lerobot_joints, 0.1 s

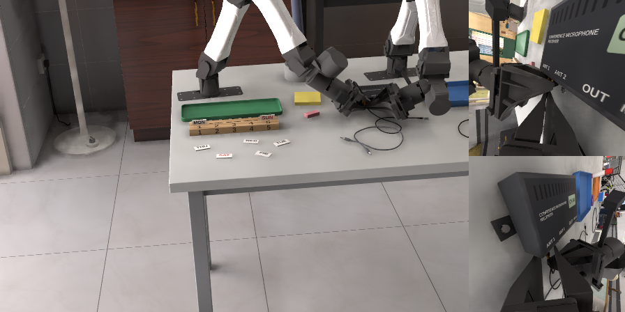R joints 46 27 120 -14 61 65, 300 115 802, 11 81 -58, 5 58 81, 24. L joints 7 32 110 50 27 -10, 323 120 807, -20 -88 -44, 3 44 -90, 4. Camera 2025 -494 1624, -87 12 -48, 16 99 -5
{"right_j1.pos": 45.8, "right_j2.pos": 26.5, "right_j3.pos": 119.5, "right_j4.pos": -14.5, "right_j5.pos": 61.1, "right_j6.pos": 65.2, "right_grip.pos": 32, "left_j1.pos": 6.5, "left_j2.pos": 32.2, "left_j3.pos": 110.0, "left_j4.pos": 50.2, "left_j5.pos": 26.8, "left_j6.pos": -9.9, "left_grip.pos": 5}

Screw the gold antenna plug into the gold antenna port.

{"right_j1.pos": 43.4, "right_j2.pos": 30.2, "right_j3.pos": 128.6, "right_j4.pos": -40.1, "right_j5.pos": 54.5, "right_j6.pos": 71.2, "right_grip.pos": 29, "left_j1.pos": 6.5, "left_j2.pos": 32.2, "left_j3.pos": 110.0, "left_j4.pos": 50.2, "left_j5.pos": 26.8, "left_j6.pos": -9.9, "left_grip.pos": 0}
